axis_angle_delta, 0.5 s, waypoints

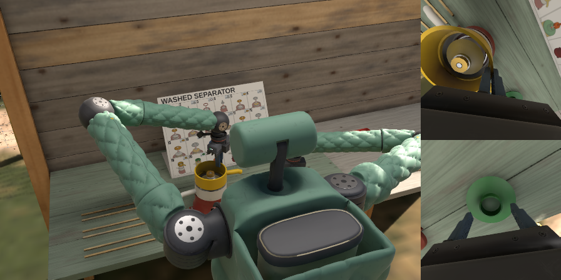R 561 -364 72, 1 0 -100, -30 -95 -1, 84. L 648 -53 192, 0 0 -100, 61 -79 0, 5. Base. Camera -657 407 1199, 80 -26 -54, -32 -95 -2

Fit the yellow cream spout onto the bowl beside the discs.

right position: 0.0 0.0 0.0; rotation: 0.10 0.87 -0.48 0.4
left position: 0.0 0.0 -0.6; rotation: 0.80 0.60 0.10 0.1; gripper: 0.0
base: 0.0 0.0 0.0
